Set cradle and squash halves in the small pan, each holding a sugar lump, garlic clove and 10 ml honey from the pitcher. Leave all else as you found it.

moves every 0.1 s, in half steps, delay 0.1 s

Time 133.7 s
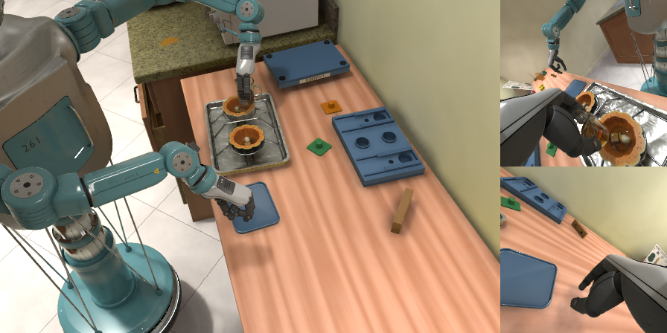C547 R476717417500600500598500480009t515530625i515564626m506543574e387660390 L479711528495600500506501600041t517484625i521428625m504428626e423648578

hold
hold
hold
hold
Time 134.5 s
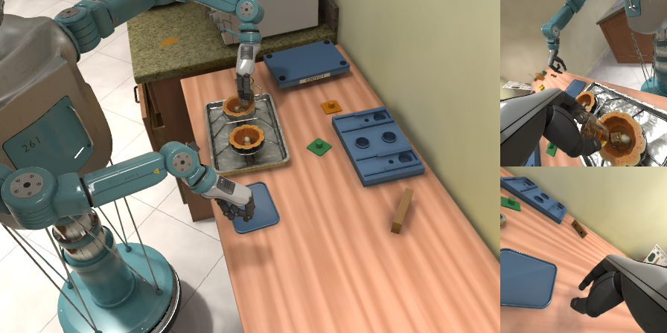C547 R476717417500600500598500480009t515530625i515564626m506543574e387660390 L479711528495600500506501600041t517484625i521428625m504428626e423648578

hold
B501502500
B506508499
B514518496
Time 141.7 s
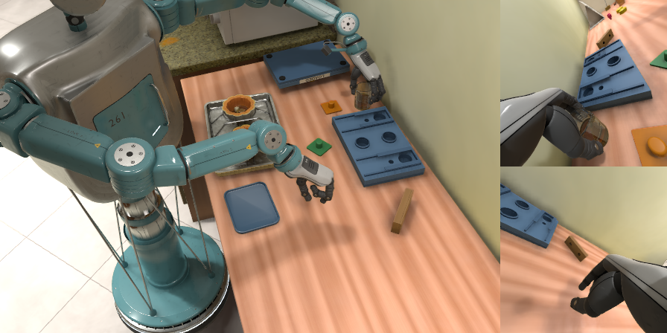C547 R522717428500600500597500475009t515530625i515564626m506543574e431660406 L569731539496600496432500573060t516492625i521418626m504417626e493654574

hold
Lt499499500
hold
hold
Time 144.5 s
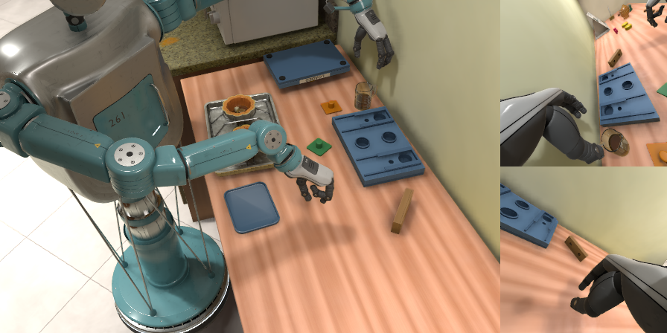C547 R522717428500600500597500475009t515530625i515564626m506543574e431660406 L570699540496600496432500573066t515494625i521413626m504412625e489645580

hold
hold
hold
hold
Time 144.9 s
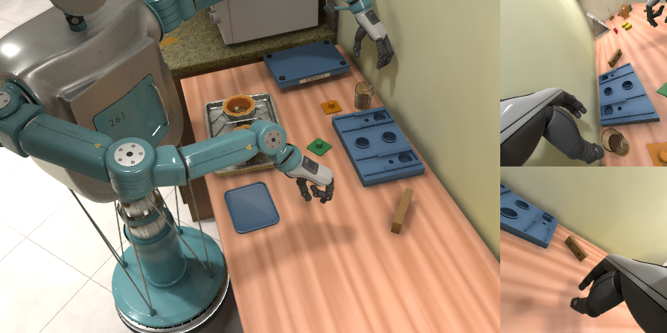C547 R522717428500600500597500475009t515530625i515564626m506543574e431660406 L570699540496600496432500573066t515494625i521413626m504412625e489645580

hold
hold
hold
hold
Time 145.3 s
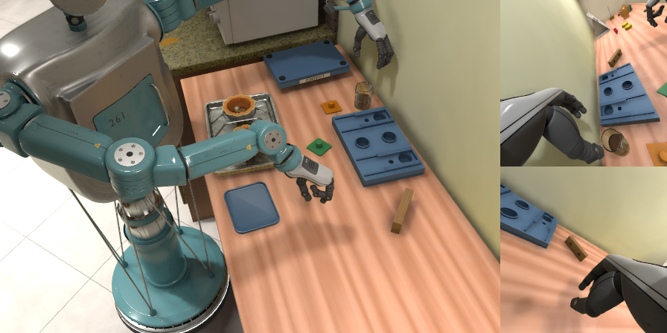C547 R522717428500600500597500475009t515530625i515564626m506543574e431660406 L570699540496600496432500573066t515494625i521413626m504412625e489645580

done
